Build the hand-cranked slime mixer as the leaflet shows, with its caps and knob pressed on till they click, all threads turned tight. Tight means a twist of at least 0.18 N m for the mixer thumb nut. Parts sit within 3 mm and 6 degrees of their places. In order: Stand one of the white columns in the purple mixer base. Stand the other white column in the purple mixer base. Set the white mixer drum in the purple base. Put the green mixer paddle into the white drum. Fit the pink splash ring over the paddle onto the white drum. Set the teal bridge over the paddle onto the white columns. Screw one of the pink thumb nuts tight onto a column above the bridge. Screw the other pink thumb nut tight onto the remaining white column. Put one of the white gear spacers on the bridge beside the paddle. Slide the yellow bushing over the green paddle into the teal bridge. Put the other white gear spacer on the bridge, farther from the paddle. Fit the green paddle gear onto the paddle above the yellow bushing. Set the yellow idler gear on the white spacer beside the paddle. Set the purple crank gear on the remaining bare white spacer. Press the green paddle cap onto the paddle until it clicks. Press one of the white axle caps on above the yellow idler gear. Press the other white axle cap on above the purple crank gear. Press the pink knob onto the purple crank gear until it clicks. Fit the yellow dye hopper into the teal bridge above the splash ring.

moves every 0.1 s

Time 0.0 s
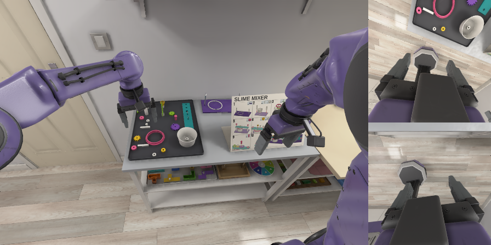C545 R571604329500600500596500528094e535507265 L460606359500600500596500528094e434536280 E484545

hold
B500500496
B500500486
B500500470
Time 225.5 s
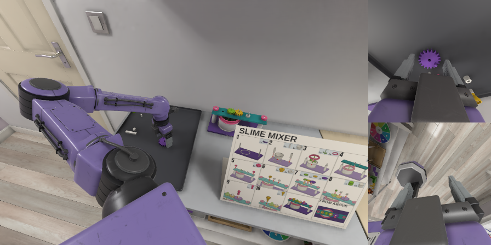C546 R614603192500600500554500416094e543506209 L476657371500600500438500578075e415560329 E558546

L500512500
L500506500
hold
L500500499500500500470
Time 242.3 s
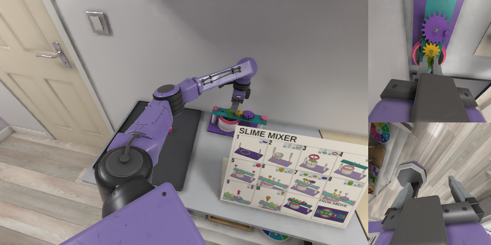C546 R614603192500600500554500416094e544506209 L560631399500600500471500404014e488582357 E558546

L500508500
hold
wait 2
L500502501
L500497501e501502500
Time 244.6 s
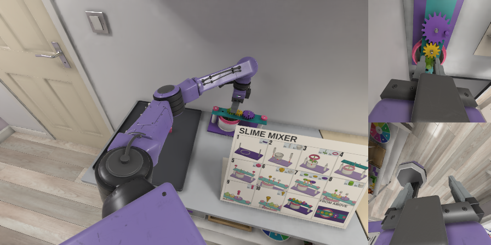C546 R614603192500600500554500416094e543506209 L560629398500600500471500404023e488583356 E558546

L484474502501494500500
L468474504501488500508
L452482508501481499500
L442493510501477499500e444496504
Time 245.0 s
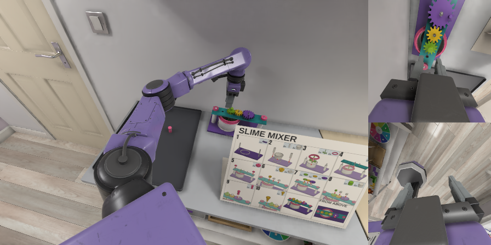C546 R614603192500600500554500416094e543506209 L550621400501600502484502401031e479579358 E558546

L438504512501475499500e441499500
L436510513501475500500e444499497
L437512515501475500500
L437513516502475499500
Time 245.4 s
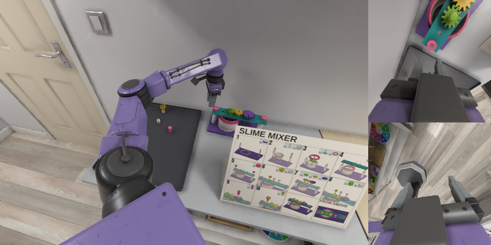C546 R614603192500600500554500416094e543506209 L532624403501600503509503401031e461579358 E558546

L438513517502475499500
L438513518502475498500
L438513518501476498500
L439513519501476498500
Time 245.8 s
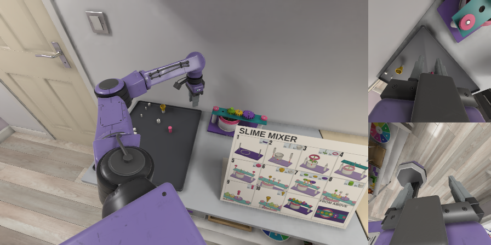C546 R614603192500600500554500416094e544506209 L512628409502600506537505407031e445576353 E558546

L439513520501476498500
L440513522502475498500
L440513523502475498500
L441513524502475498500
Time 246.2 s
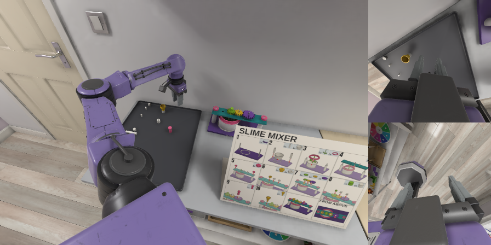C546 R614603192500600500554500416094e544506209 L492633416502600509562505422031e435573348 E558546

L442513525502475497500
L442513526502476497500
L441513527502476497500
L442513527501476497500
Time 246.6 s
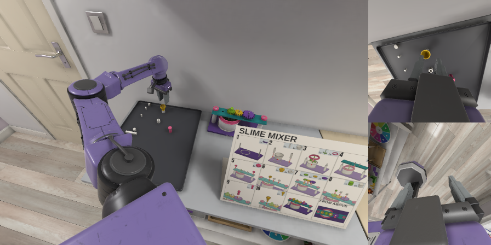C546 R614603192500600500554500416094e543506209 L470638426503599511583504445031e431571345 E558546

L442515529501475497500
L444518530502475497500
L448524529502477497500
L455528526502480497500
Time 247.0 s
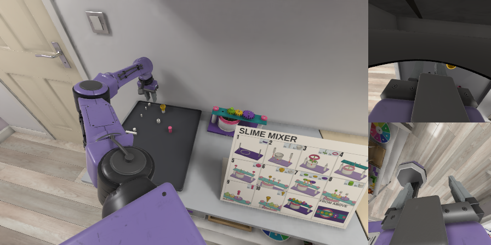C546 R614603192500600500554500416094e543506209 L451644435503599513595501470031e432573347 E558546

L469529518502487498500
L484527510
L495518503
hold
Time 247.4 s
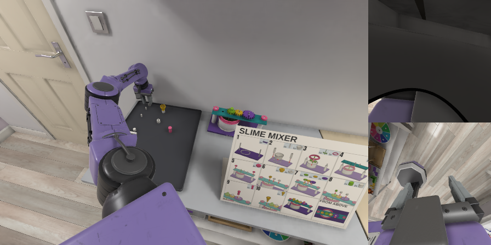C546 R614603192500600500554500416094e544506208 L445652438504599515598500479031e437576349 E558546

L500502500
hold
hold
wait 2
L501506500500499500500
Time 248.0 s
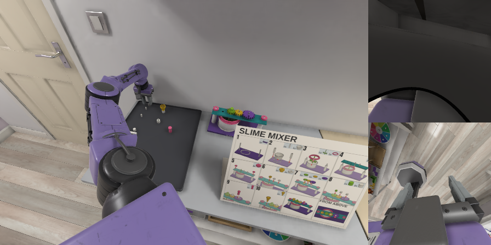C546 R614603192500600500554500416094e543506209 L445653439503599515598500478031e437576350 E558546

L502512501
L502516501
L501516502
L500511502
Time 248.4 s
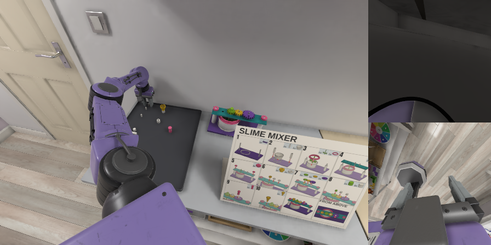C546 R614603192500600500554500416094e543506209 L446657439503599515598500479031e439578351 E558546

hold
L500501500
L501500500500500500469
hold
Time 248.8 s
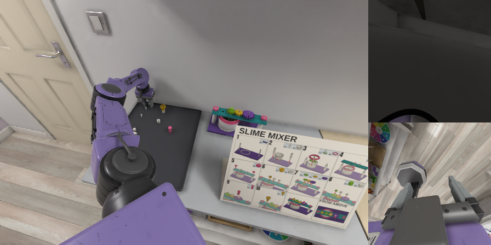C546 R614603192500600500554500416094e543506209 L446659439503599515598500479031e440578351 E558546

L500499500
hold
hold
hold
L501491499
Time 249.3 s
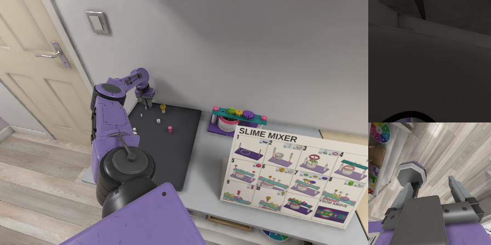C546 R614603192500600500554500416094e543506209 L446658439503599515598500479014e440578351 E558546

L503481498500502500500
L513467492499506501500
L525458484499511501500
Re499500500 L539456477498516501500e478483487
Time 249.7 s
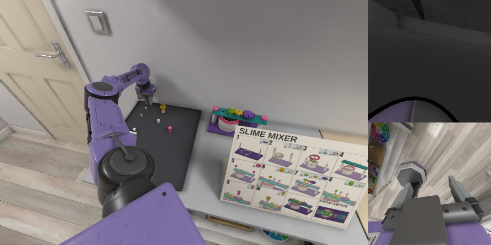C546 R614603192500600500554500416094e544506209 L449650437503599514597500474014e436575349 E558546

L548460472498520501500
L555469470498523501500
L559477470498525501500
L560483471498525501500
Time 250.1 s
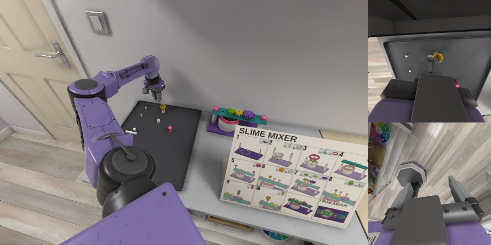C546 R614603192500600500554500416094e543506209 L466638428505599512588501452014e430571345 E558546

L561485471498526501500
L562486471498525501500
L562485472498525500500
L562485474498525500500
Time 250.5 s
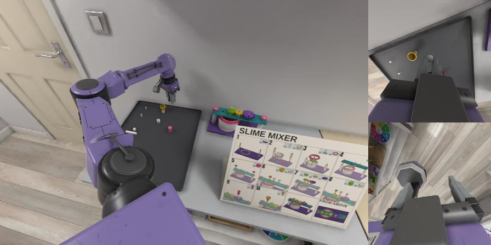C546 R614603192500600500554500416094e543506209 L486633419507599508570501429014e433572347 E558546

L562485475498525500500
L562486476499525500500
L562486477499525500500
L563486478499525499500
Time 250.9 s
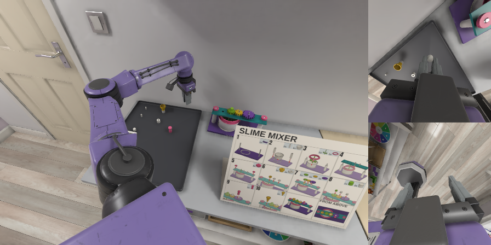C546 R614603192500600500554500416094e543506209 L506629411509600505547500412014e440574351 E558546

L563484479499525499500
L564485481500525498500
L564485482500525498500e544509512
L564485482500525498500e548508511
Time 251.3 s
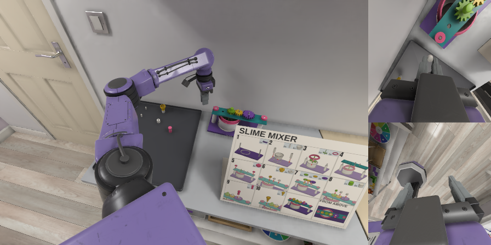C546 R614603192500600500554500416094e543506209 L528624405511599501520499402014e453576356 E558546

L564485483500525498500e550508508
L565486484501525498500e555505506
L565488486501525498500
L563492487501524498500
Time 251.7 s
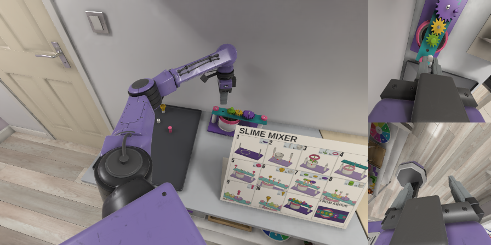C546 R614603192500600500554500416094e543506209 L549619400513599497491499400014e471579359 E558546

L557497489501521497500
L540507493501515498500
L521515497
L507515500
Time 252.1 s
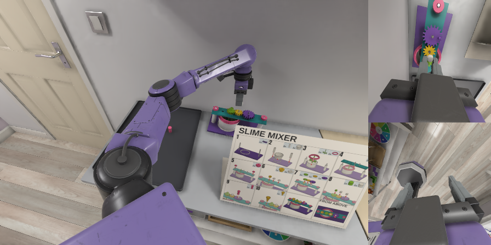C546 R614603192500600500554500416094e543506209 L564620397514599495471499404014e485579358 E558546

hold
hold
hold
hold
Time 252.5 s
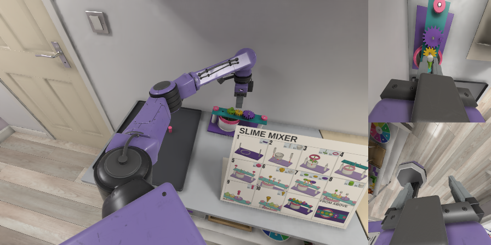C546 R614603192500600500554500416094e543506209 L565622397514599496471500404014e485580357 E558546

L499509499
L499516500e498510499
L499519500e498510499
L500515500
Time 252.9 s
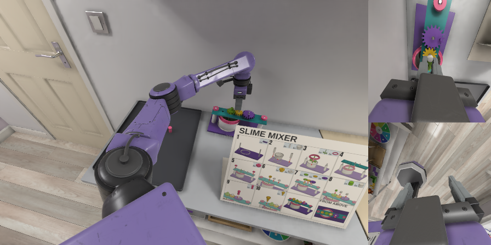C546 R614603192500600500554500416094e543506209 L565626397514599495471500404014e485582357 E558546

L500511500
L500509499
L500508500
L500508500
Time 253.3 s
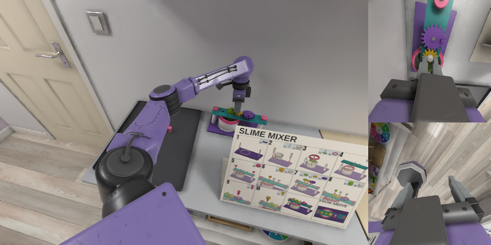C546 R614603192500600500554500416094e544506209 L565630397514599496471500404014e485583357 E558546

L500507500
L500509500
hold
hold
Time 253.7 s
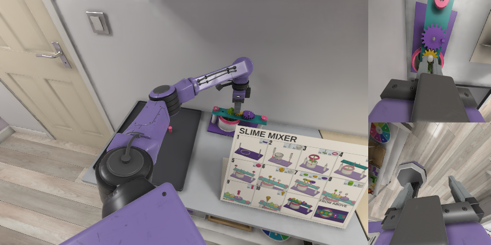C546 R614603192500600500554500416094e544506209 L565630397515599496471500404014e485583358 E558546

hold
L500503500
L500498500
L500497500
hold
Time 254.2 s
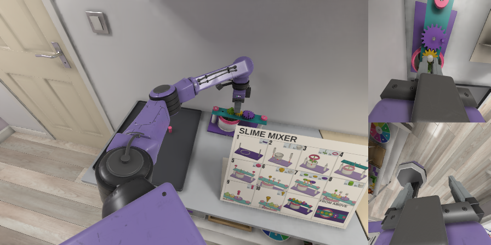C546 R614603192500600500554500416094e543506208 L564630397514599495471500404014e484583357 E558546

hold
hold
hold
L500498500
L500500500500500500510
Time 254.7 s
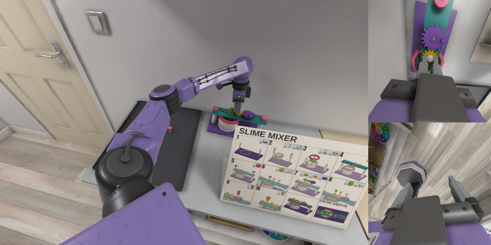C546 R614603192500600500554500416094e543506208 L564630397514599495471500404015e485583357 E558546

L500500500500500500509
hold
hold
hold
